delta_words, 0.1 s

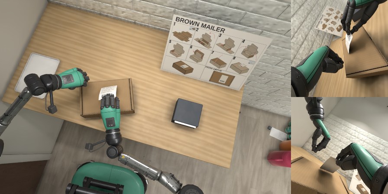R -167 860 217, -13 50 85, -6 -86 50, 0, tips 15 43 124, 21 53 125, 3 55 125, -12 54 121, -27 53 109. L -276 877 289, 6 98 21, -94 13 -32, 0, tips 15 -41 124, 21 -51 126, 5 -50 125, -13 -51 121, -28 -53 109. Base. Camera 1874, 0 97 25, 100 0 0

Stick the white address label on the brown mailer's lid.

R left 4 down 14 near 3 cw 1t501508497i499492497m500497499l500500500 L right 1t500497499i500503499m499501500r500500500l500500500 B500500500
